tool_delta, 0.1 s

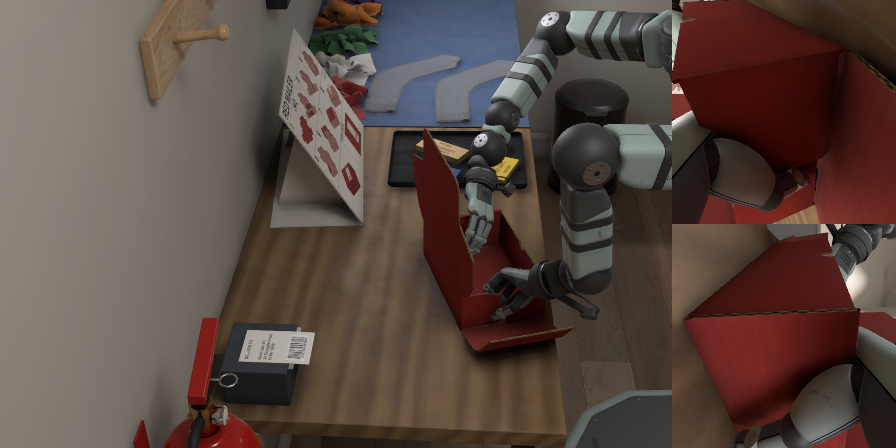R 194 1076 1477, -51 80 -31, 20 -24 -95, 65, tips 12 -1 104, 18 76 105, 3 76 105, -11 77 102. L 221 1081 1278, -66 74 -15, 20 -1 -98, 0, tips 13 -30 103, 17 -40 105, 5 -40 103, -11 -39 101. Base. Camera 1105, -3 57 82, 100 5 0

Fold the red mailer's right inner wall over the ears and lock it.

R505495508494498504516t501491498i500507500m500507500r500507500 L503501506500498500500t503476488i499515492m500504498r501503498 B500500500
